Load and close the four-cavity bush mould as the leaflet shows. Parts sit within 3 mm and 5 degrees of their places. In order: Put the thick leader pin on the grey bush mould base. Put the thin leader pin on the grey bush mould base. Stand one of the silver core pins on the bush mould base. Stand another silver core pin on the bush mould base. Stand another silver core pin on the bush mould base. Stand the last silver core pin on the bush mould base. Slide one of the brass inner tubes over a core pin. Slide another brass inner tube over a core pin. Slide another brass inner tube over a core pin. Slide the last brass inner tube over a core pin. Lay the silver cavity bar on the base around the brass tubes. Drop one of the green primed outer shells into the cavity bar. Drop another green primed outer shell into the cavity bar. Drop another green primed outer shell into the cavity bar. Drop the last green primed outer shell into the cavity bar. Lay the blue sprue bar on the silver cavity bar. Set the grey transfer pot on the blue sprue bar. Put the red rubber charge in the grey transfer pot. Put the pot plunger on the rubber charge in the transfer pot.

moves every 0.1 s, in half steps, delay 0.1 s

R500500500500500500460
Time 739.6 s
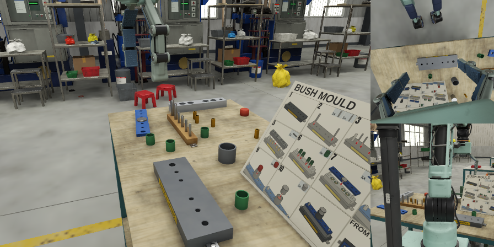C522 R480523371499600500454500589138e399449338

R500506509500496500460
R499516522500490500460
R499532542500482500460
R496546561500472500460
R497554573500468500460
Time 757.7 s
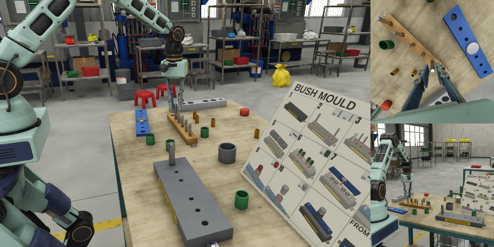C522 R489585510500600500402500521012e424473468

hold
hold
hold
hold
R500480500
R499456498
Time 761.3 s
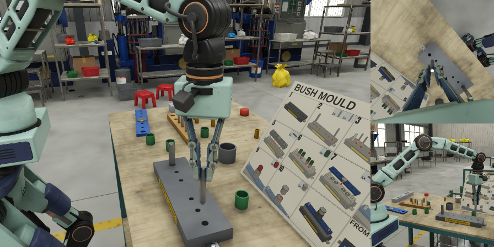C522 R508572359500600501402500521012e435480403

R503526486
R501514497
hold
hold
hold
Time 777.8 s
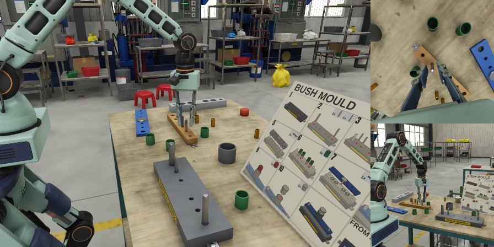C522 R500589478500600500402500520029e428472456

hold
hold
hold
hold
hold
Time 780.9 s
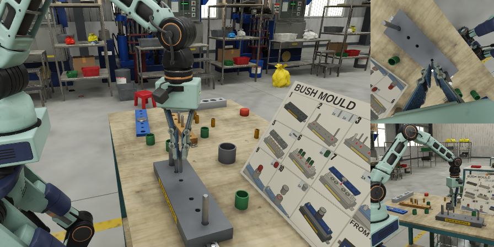C522 R495579396500600500402499520008e424465422

R500506500
hold
hold
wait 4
R499508498
R500516496501500497500
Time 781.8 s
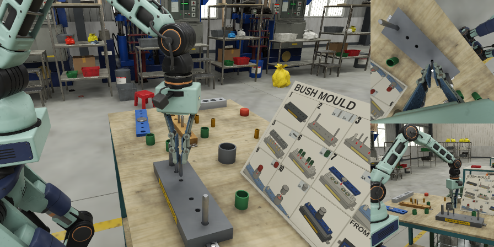C522 R495580396500600500402500520008e425465422

R500522496
R499520498
R498522501
R500520500
R500516500
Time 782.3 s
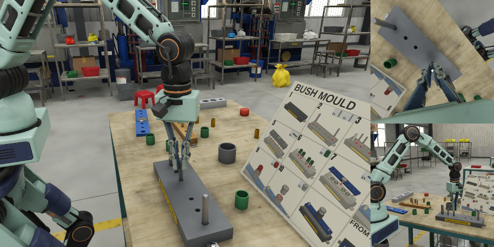C522 R495586395501600501402501520008e427467421

R501510502
hold
hold
R500502500500500500511
hold
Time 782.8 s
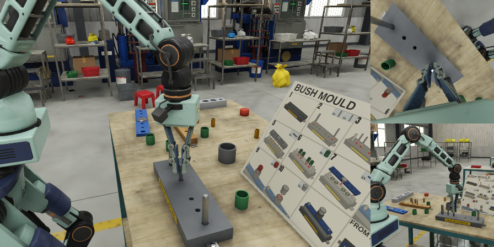C522 R495588395501600501402501520008e427467421

hold
hold
hold
hold
hold
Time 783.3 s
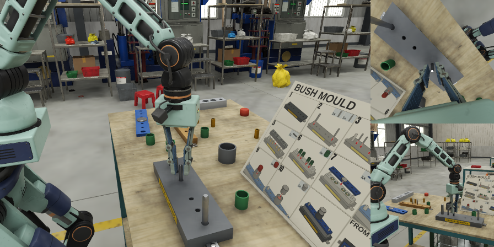C522 R495588395501600501402501520020e427467421

hold
hold
R500482500
R501462502
R500444509
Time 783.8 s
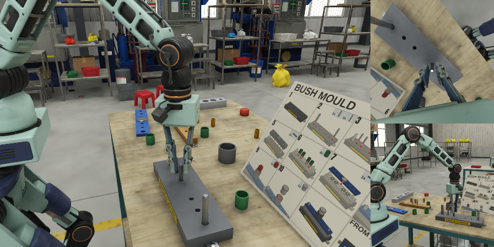C522 R495585395501600501402501520020e425466422

R501438522501500502510
R500444550
R500458579
R499478597
R502492604
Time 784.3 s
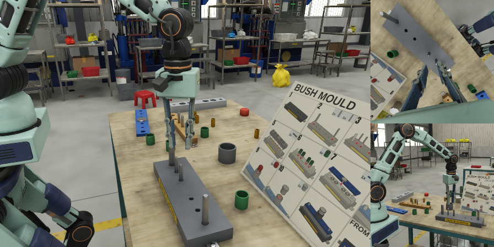C522 R495572408501600501402501520029e419461428

R501500607
R500504605500500500500
R500506605
R501506607
R501504602e501506543
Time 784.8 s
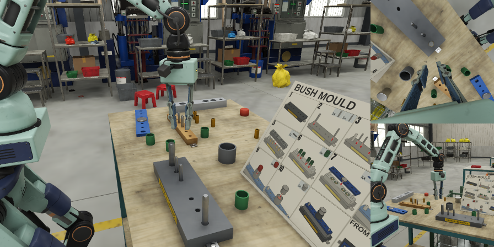C522 R495572436501600500402501520030e418460438

R500504605e502506545
R499506607
R499506603
R500506605
R502504604
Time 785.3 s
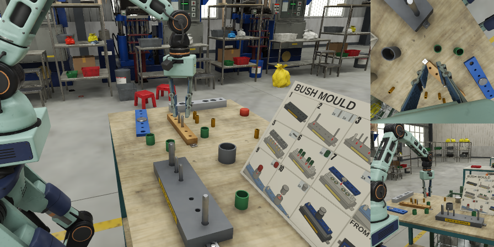C522 R496573464500600500402500520030e419463449

R500508600
R499510588
R500514565500500500500
R501518541
R500516520
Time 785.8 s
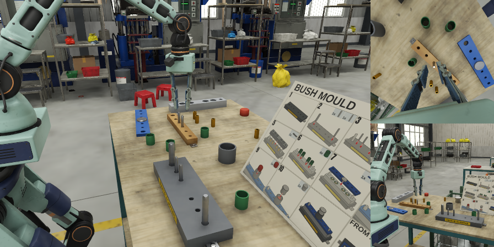C522 R496576487500600499402500520030e422468459

R501510506
hold
hold
hold
hold
hold
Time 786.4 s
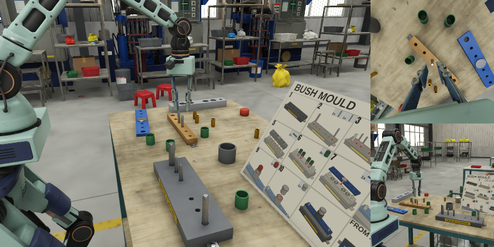C522 R496578489500600500402501520029e423468459

R500512500
R500524500
R500538500
R501542502500502500500
R501538502
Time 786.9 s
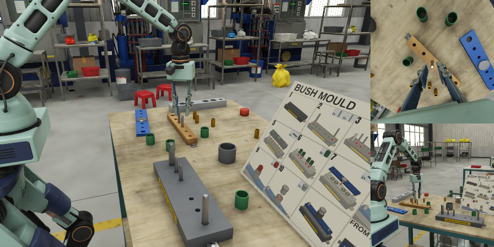C522 R496585489500600499402500521029e425471460

R501528502
R500514500
hold
hold
R500500500502500499470
hold
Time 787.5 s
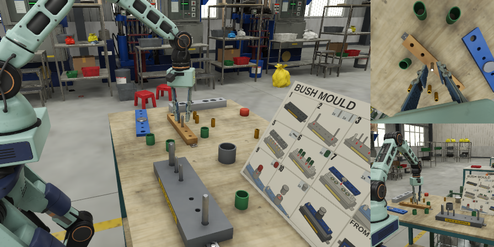C522 R496589489500600500402500521030e427472461

hold
hold
hold
hold
hold
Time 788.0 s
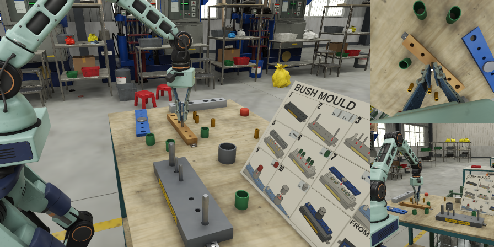C522 R496589489501600500402501521008e427472460

hold
R500482500
R499466498
R500460491
R501464478
R504470448
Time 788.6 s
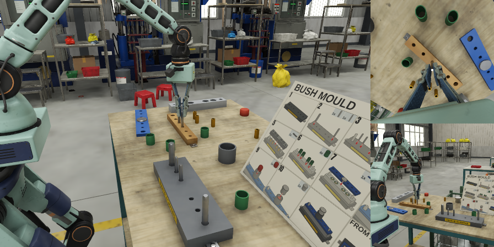C522 R496582488501600500402501521008e424469458

R505476421
R506482404
R506486399499500503500
R506486395
R504486395
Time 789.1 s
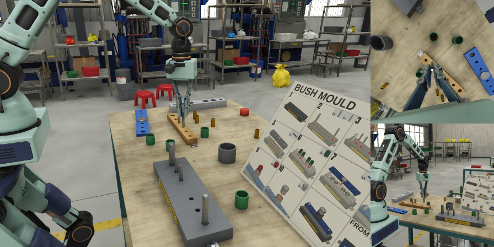C522 R497577465500600501402500521008e422464447

R504486395
R504486395e493492470
R506488395
R507486396
R506486395
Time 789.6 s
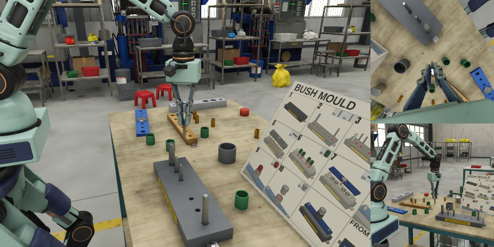C522 R498573436499600501402499521008e421462437

R505486397
R504486395
R506488395
R505488393
R506490395
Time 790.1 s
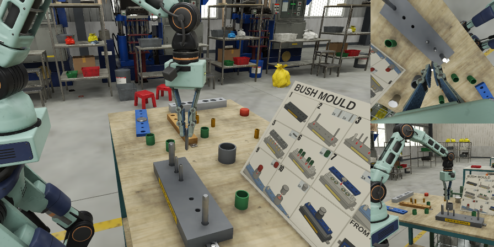C522 R500570408499600501402499521008e423463426

R505498397497500499500
R505510397
R506528408
R505542426
R503546453
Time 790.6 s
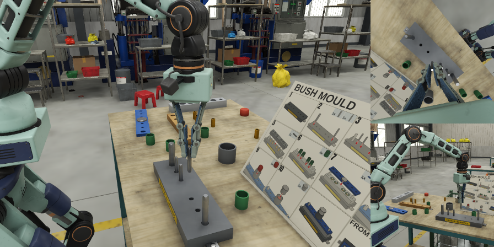C522 R501573381500600500402500521008e428470415

R502540480
R500526496
R500514500
hold
hold
